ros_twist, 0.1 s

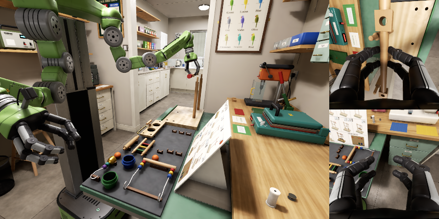R 471 -398 245, 77 28 -58, 34 -94 0, 39, tips 18 -28 147, 18 27 146, -18 28 146, -18 -27 146. L 518 519 355, 28 -1 -96, -95 -11 -28, 12, tips 19 13 146, 18 -14 146, -18 -14 146, -18 14 146. Base. Camera 833 -573 462, -42 85 -33, 89 45 3

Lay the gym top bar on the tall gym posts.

right_twist: {linear: {x: 0.001, y: 0.003, z: 0.001}, angular: {x: 0.00, y: 0.00, z: 0.00}}
right_gripper: {position: 0.039}
right_thumb: {thumb_x: 0.000, thumb_y: 0.000, thumb_z: 0.000}
right_index: {index_x: 0.000, index_y: 0.000, index_z: 0.000}
right_middle: {middle_x: 0.000, middle_y: 0.000, middle_z: 0.000}
right_ring: {ring_x: 0.000, ring_y: 0.000, ring_z: 0.000}
left_twist: {linear: {x: 0.058, y: 0.098, z: 0.032}, angular: {x: 0.08, y: 0.05, z: -0.03}}
left_gripper: {position: 0.000}
left_thumb: {thumb_x: 0.000, thumb_y: 0.000, thumb_z: 0.000}
left_index: {index_x: 0.000, index_y: 0.000, index_z: 0.000}
left_middle: {middle_x: 0.000, middle_y: 0.000, middle_z: 0.000}
left_ring: {ring_x: 0.000, ring_y: 0.000, ring_z: 0.000}
cmd_vel: {linear: {x: 0.000, y: 0.000}, angular: {z: 0.00}}
